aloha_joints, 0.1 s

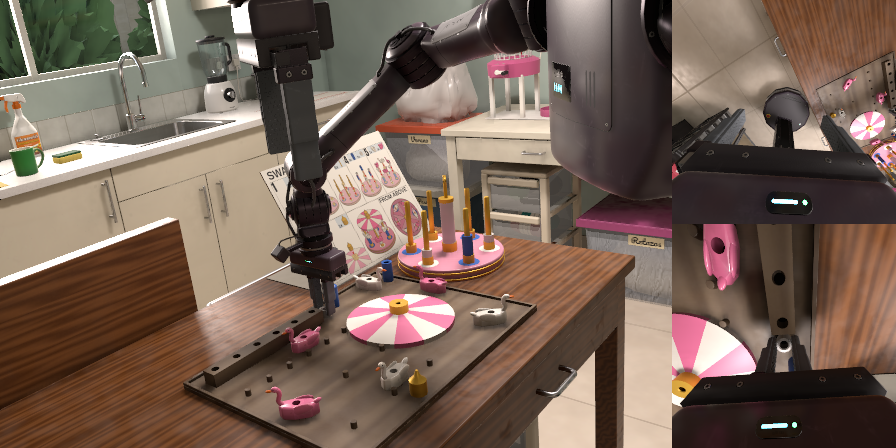R joints 70 61 -110 66 -51 5 53, 450 -491 28, 0 0 -100, 72 -70 0, 20. L joints 149 30 -126 106 -76 46 167, 444 159 478, 0 0 -100, 21 -98 0, 110. Torso joints 809. Base. Camera 423 702 586, -1 -95 -31, -99 6 -13
[2.602, 0.530, -2.203, 1.857, -1.332, 0.806, 2.919, 1.00, 1.222, 1.073, -1.921, 1.157, -0.893, 0.092, 0.917, 0.18, 0.809, 0.000, 0.000, 0.000]

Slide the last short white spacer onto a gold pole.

[2.603, 0.531, -2.203, 1.858, -1.332, 0.806, 2.920, 1.00, 1.244, 1.097, -1.913, 1.189, -0.918, 0.082, 0.916, 0.00, 0.809, 0.000, 0.000, 0.000]
